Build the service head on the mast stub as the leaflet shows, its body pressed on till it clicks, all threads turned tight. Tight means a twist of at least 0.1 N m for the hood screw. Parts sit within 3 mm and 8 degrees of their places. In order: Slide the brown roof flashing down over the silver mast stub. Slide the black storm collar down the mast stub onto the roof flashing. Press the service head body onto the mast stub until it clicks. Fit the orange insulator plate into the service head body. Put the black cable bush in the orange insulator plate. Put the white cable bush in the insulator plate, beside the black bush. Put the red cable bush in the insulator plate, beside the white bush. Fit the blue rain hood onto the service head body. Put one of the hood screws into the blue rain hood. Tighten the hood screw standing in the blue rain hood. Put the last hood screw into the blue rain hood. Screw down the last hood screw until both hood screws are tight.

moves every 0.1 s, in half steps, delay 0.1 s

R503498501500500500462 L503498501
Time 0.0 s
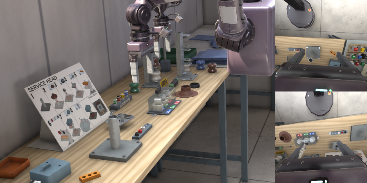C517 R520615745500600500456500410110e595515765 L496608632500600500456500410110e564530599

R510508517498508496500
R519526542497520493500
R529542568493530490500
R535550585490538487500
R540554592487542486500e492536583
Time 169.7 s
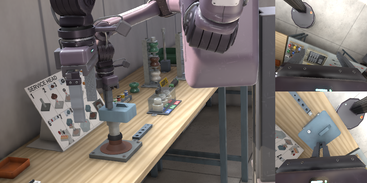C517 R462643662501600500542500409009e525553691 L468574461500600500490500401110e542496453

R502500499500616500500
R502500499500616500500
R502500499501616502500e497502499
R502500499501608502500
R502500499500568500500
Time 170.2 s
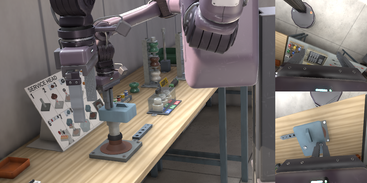C517 R462643662500600500438500421009e525554691 L468574461500600500490500401110e542497453

R502500499500524500500
hold
hold
R502500499500500500510
R502500499500500500509
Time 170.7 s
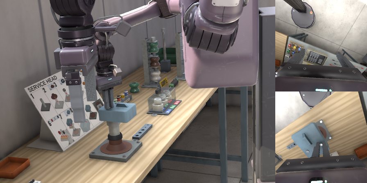C517 R462643662500600500424500435009e526554691 L468574461500600500490500401110e542497453

hold
hold
R503500501500492500500
R503498501500450500500
R503498501498406501500
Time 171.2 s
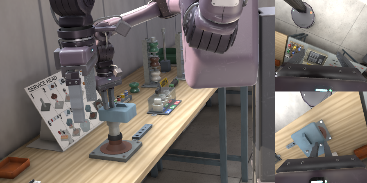C517 R462644662500600500435500424018e525554691 L467574461500600500490500401110e542497453

R502498499498388501500e493490499
R502498499500386500500
R502498499501384502500
R503500501500382500500
R503498501500384500500
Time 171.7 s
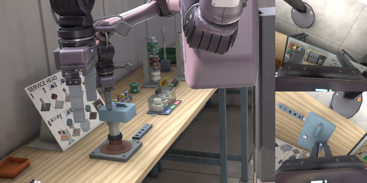C517 R462644662500600500538500407018e525553691 L467574461500600500490500401110e542497453

R502498499500384500500
R502498499500384500500e492492497
R502498499500384500500
R503500501500384500500
R503500501500384500500
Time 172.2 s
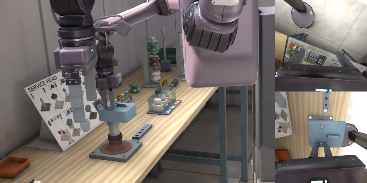C517 R462644662501600500600499492018e524551691 L467574461500600500490500401110e542496453

R502498499501384502500
R502500499498384501500e496490500
R503500501500382500500
R501496502501384502500
R504498498500384500500
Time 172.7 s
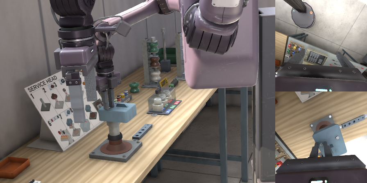C517 R461644662500600500561500580018e524550691 L467574461500600500490500401110e542497453

R504500498500384500500
R502500499500382500500e493488499
R502498499500384500500
R502498499500384500500
R503500501500384500500
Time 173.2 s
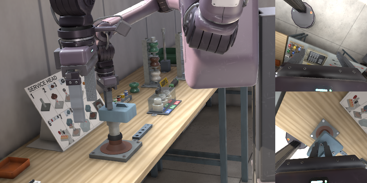C517 R462644662500600500456500590018e524548691 L467574461500600500490500401110e542497453

R503498501500384500500
R502498499500384500500
R502498499500384500500e495490498
R502498499500392500500
R502498499500432500500
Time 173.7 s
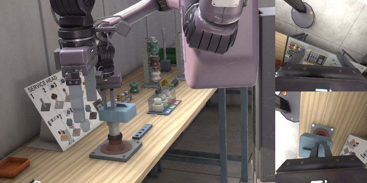C517 R462643662499600500400500492018e524546691 L467574461500600500490500401110e542497453

hold
hold
R503500501500500500500
hold
hold
R502498499500500500482
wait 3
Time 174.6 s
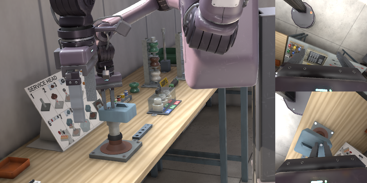C517 R462644662500600500402500481018e524546691 L467574461500600500490500401110e542497453

hold
hold
R503498501500508500500
R503498501500550500500
R503498501500594500500
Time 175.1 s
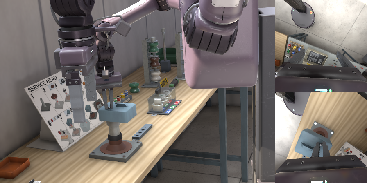C517 R462644662500600500400500498009e524547691 L467574461500600500490500401110e542497453

R503498501500612500500
R503498501500616500500e496504500
R503498501500616500500
R503498501500616500500
R503498501500616500500
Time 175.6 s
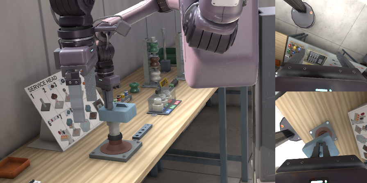C517 R461644662500600500452500588009e524549691 L467574461500600500490500401110e542497453

R504498500500616500500e496500500
R504498498500616500500
R504498498500616500500
R504498498500616500500
R504498498500616500500
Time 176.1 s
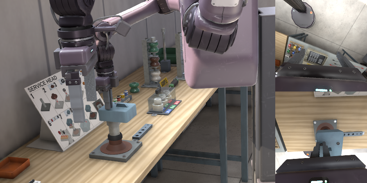C517 R461644662500600500557500582009e525550691 L467574461500600500490500401110e542497453

R504498498500616500500
R504498498500616500500e495502498
R504498498500616500500
R504498498500616500500
R504498498500616500500
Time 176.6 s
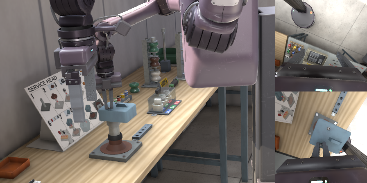C517 R462644662500600501599500486009e525552691 L467574461500600500490500401110e542496453

R504498498500616500500e495504498
R502498499500616500500
R502498499500618500500
R502498499500618500500
R502498499500616500500e497502499
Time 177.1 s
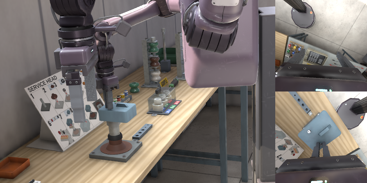C517 R462644662501600500531500405009e525553691 L468574461500600500490500401110e542496453

R502498499500616500500
R502498499501616502500
R502498499501616502500
R502498499500608500500e497502499
R502498499500566500500
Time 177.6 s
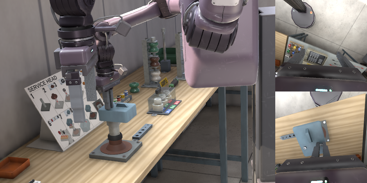C517 R462644662500600500438500422009e526554691 L467574461500600500490500401110e542496453

R502498499500524500500
hold
hold
R502498499500498500510
R502498499500498500509
hold
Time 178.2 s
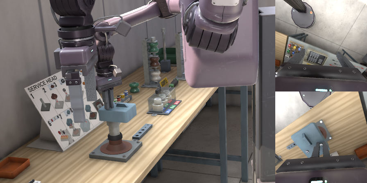C517 R462644662500600500424500435009e525554691 L467574461500600500490500401110e542496453

hold
R503498501500492500500
R503498501500452500500
R503498501500408500500
R502498499498388501500
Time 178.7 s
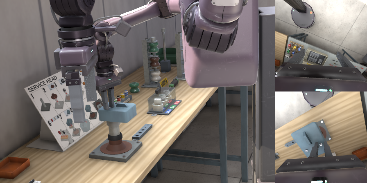C517 R462644662501600500443500418018e525554691 L467574461500600500490500401110e542496453

R504498498498384501500e496492500
R503500501500384500500
R503498501501384502500
R504500498500384500500
R502500499500382500500
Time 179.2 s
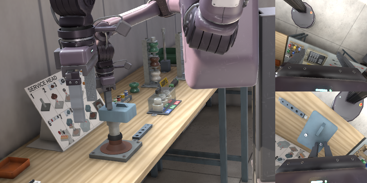C517 R462644662500600500547500412018e525553691 L467574461500600500490500401110e542497453

R502498499500382500500e490488498
R503498501500384500500
R503498501501384502500
R503500501500384500500
R502498499500384500500
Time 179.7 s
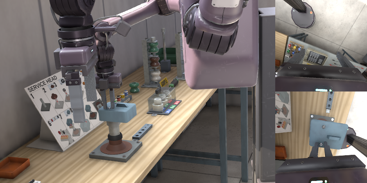C517 R462644662500600500600500492018e525551691 L467574461500600500490500401110e542497453

R502498499500384500500
R503498501500384500500e497492499
R502500499500384500500
R502500499500384500500
R502498499498384501500
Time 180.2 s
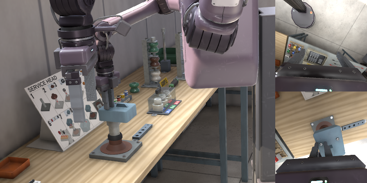C517 R462644662500600500552499586018e524550691 L467574461500600500490500401110e542497453

R503498501498382501500e496492500
R503500501500384500500
R502498499500384500500
R502498499500384500500
R502498499500384500500e495490498
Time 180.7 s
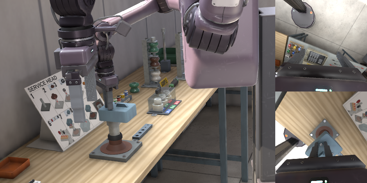C517 R462644662500600500437500578018e524548691 L467574461500600500490500401110e542497453

R502500499500382500500
R502500499498382501500
R504500500498392501500
R503498501500434500500
R502498499500478500500
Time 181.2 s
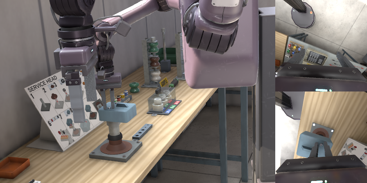C517 R462644662500600499400500492018e524547691 L467574461500600500490500401110e542497453

R502498499500496500500
hold
hold
R502500499500502500482
hold
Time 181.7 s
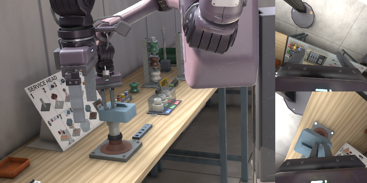C517 R462644662500600500402500481018e524547691 L467574461500600500490500401110e542497453

hold
R503498501
hold
hold
R503498501500508500500
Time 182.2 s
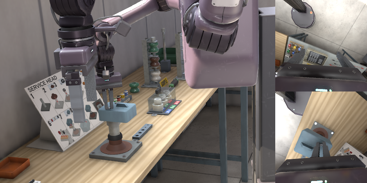C517 R462644662500600500402500482009e524547691 L467574461500600500490500401110e542497453

R503498501500548500500
R503498501500592500500e495500498 Le495498503
R503498501500612500500
R503498501502616499500
R503498501502616499500
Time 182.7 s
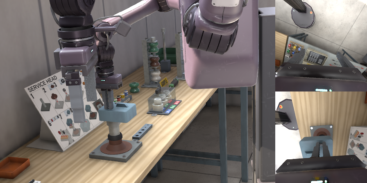C517 R461644662500600500419500558009e524548691 L467574461500600500490500401110e543497453

R503498501500618500500
R504498500500618500500e496502500
R504498500500616500500
R504498500500616500500
R504498498500616500500
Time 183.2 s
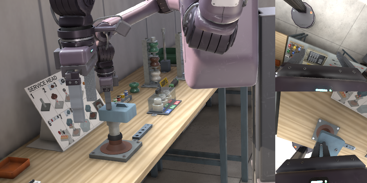C517 R461644662500600500517500599009e525550691 L467574461500600500490500401110e543497453

R504498498500616500500
R504498498500618500500e492504497
R504498498500616500500
R504498498500616500500
R504498498499616498500
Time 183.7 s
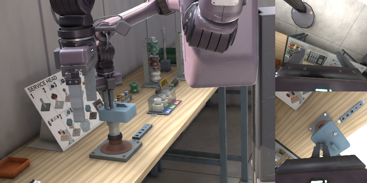C517 R461644662500600500596500529009e525551691 L467574461500600500490500401110e543496453

R504498498499616498500e492504497
R504498498500616500500
R504498498500618500500
R504498498500618500500
R501498497500616500500e493498499
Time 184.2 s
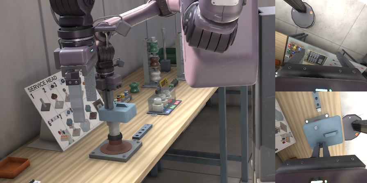C517 R462644662500600500568500427009e525553691 L467574461500600500490500401110e542496453

R502498499500616500500
R502498499500616500500
R502498499500616500500
R502498499500618500500
R502498499500616500500
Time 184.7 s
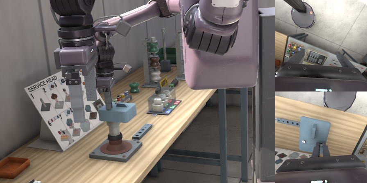C517 R462644662500600500476500403009e525553691 L467574461500600500490500401110e543497453

R502498499500608500500
R502498499500568500500
hold
hold
hold
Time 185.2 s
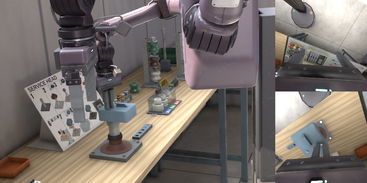C517 R462644662500600499423500436009e526555691 L468574461500600500490500401110e543497453

R502498499501500502510
R502498499501500502509
R502498499500500500500
hold
hold
R503498501
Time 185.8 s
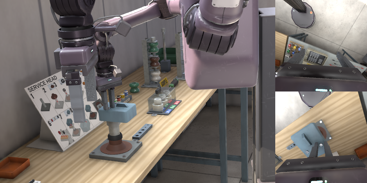C517 R462644662500600500423500436019e526555691 L468574461500600500490500401110e543497453

R503498501500474500500e495494498
R503496501500426500500
R502496499500394500500
R504500498500386500500
R502500499500384500500e493490499
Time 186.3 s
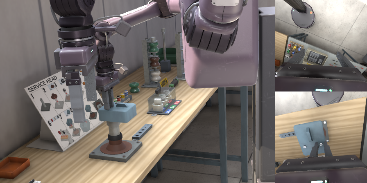C517 R462644662500600500461500408018e525554691 L467574461500600500490500401110e542496453

R503498501500384500500
R502496499500384500500
R504498500500384500500
R503500501500384500500
R503500501500384500500
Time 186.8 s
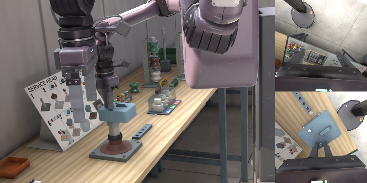C517 R462644662500600500572500431018e525552691 L467574461500600500490500401110e542497453

R502498499500382500500e493488499
R502498499500384500500
R500498500498384501500
R502500499500384500500
R503498501500384500500
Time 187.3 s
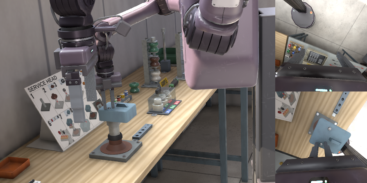C517 R462644662500600500597500524018e524551691 L467574461500600500490500401110e543497453

R503498501500384500500
R502498499500384500500e495492498
R502498499498384501500
R502500499498384501500
R502500499500384500500
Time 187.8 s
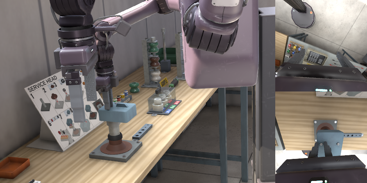C517 R461644662500600500522500598018e524549691 L467574461500600500490500401110e542496453

R502498499501384502500e496490500
R503498501500384500500
R504498500500384500500
R504500498500384500500
R502500499500384500500
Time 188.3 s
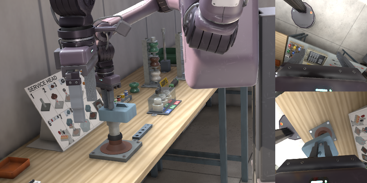C517 R462644662500600500416500554018e524548691 L467574461500600500490500401110e542497453

R500500500500384500500e492490497
R502500499500410500500
R503500501500458500500
hold
hold
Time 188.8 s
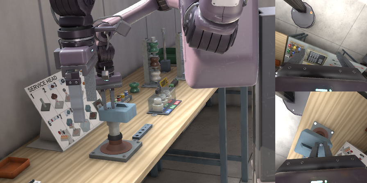C517 R461644662500600500401500483018e523547691 L467574461500600500490500401110e542496453

R504498498500500500500
R504498498500500500482
hold
hold
hold
hold
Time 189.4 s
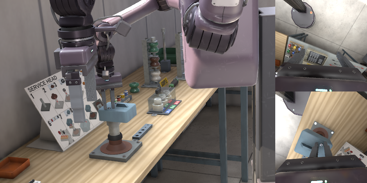C517 R462644662500600500401500484014e524547691 L467574461500600500490500401110e542496453

hold
hold
hold
R503498501500526500500
R503500501500572500500
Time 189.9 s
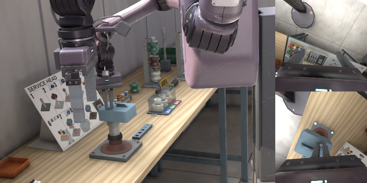C517 R462644662500600500401500486009e523547691 L467574461500600500490500401110e542496453

R503498501500606500500
R503498501500616500500
R503498501500616500500e496504500
R503498501500616500500
R504498500500616500500
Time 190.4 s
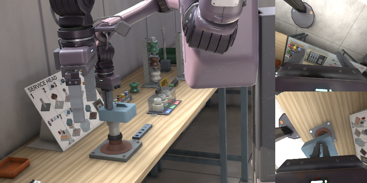C517 R461644662500600500435500576009e524548691 L467574461500600500490500401110e543496453

R504498500500616500500
R504498500500616500500e493500499
R504498500500616500500
R504498498500616500500
R504498498500614500500
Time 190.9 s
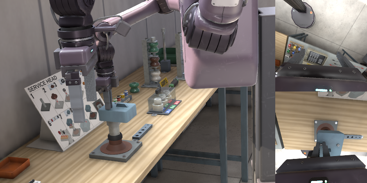C517 R461644662500600500549500587009e525550691 L467574461500600500490500401110e543497453

R504498498500614500500
R504498498500616500500
R504498498500616500500e495504498
R504498498499616498500
R504498498499616498500
